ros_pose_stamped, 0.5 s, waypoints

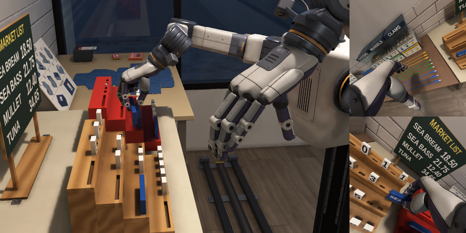R 561 -179 196, 14 -3 -99, 97 -20 14, 7, tips 14 35 124, 25 56 126, 7 58 125, -10 41 57, -21 41 52. L 511 432 365, 0 0 -100, -100 0 0, 96, tips 15 12 123, 21 -106 124, 4 -106 125, -13 -107 122, -28 -104 102. Camera 778 891 620, -28 -88 -39, -95 31 -1
right_pose: {position: {x: 0.5607, y: -0.1790, z: 0.1961}, orientation: {x: 0.775, y: 0.629, z: 0.045, w: 0.055}}
right_gripper: {position: 0.0071}
right_thumb: {thumb_x: 0.0144, thumb_y: 0.0345, thumb_z: 0.1243}
right_index: {index_x: 0.0247, index_y: 0.0556, index_z: 0.1257}
right_middle: {middle_x: 0.0066, middle_y: 0.0577, middle_z: 0.1246}
right_ring: {ring_x: -0.0100, ring_y: 0.0413, ring_z: 0.0570}
right_little: {little_x: -0.0214, little_y: 0.0407, little_z: 0.0516}
left_pose: {position: {x: 0.5112, y: 0.4324, z: 0.3650}, orientation: {x: 0.707, y: -0.707, z: 0.001, w: 0.001}}
left_gripper: {position: 0.0960}
left_thumb: {thumb_x: 0.0151, thumb_y: 0.0120, thumb_z: 0.1231}
left_index: {index_x: 0.0211, index_y: -0.1056, index_z: 0.1242}
left_middle: {middle_x: 0.0040, middle_y: -0.1062, middle_z: 0.1253}
left_ring: {ring_x: -0.0125, ring_y: -0.1069, ring_z: 0.1215}
left_little: {little_x: -0.0281, little_y: -0.1044, little_z: 0.1022}

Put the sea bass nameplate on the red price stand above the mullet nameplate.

right_pose: {position: {x: 0.5647, y: -0.3157, z: 0.1927}, orientation: {x: 0.775, y: 0.628, z: 0.041, w: 0.051}}
right_gripper: {position: 0.0000}
right_thumb: {thumb_x: 0.0171, thumb_y: 0.0496, thumb_z: 0.1192}
right_index: {index_x: 0.0223, index_y: 0.0476, index_z: 0.1227}
right_middle: {middle_x: 0.0061, middle_y: 0.0528, middle_z: 0.1226}
right_ring: {ring_x: -0.0102, ring_y: 0.0435, ring_z: 0.0557}
right_little: {little_x: -0.0213, little_y: 0.0415, little_z: 0.0509}
left_pose: {position: {x: 0.5112, y: 0.4325, z: 0.3649}, orientation: {x: 0.708, y: -0.707, z: 0.000, w: 0.001}}
